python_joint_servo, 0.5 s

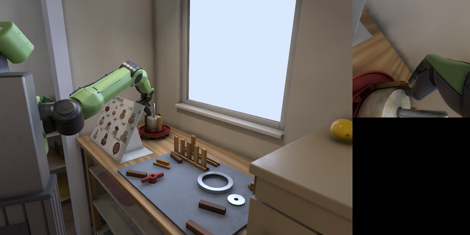R joints -51 133 63 16 103, 634 -570 134, 19 -42 -89, 95 31 6, 5, tips 15 33 124, 16 62 125, 7 45 63, -10 43 56. Torso joints 559. Camera -779 -277 529, 91 -31 -28, -32 -95 0
arm.servo_j([-0.888, 2.319, 1.092, 0.274, 1.798])
arm.gripper.move(0.005)
arm.move_thumb(0.015, 0.033, 0.124)
arm.move_index(0.016, 0.062, 0.125)
arm.move_middle(0.007, 0.045, 0.063)
arm.move_ring(-0.010, 0.043, 0.056)
torso.move(0.559)

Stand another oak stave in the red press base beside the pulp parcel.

arm.servo_j([-0.853, 2.316, 1.069, 0.341, 1.800])
arm.gripper.move(0.007)
arm.move_thumb(0.016, 0.032, 0.124)
arm.move_middle(0.006, 0.044, 0.063)
arm.move_ring(-0.010, 0.042, 0.056)
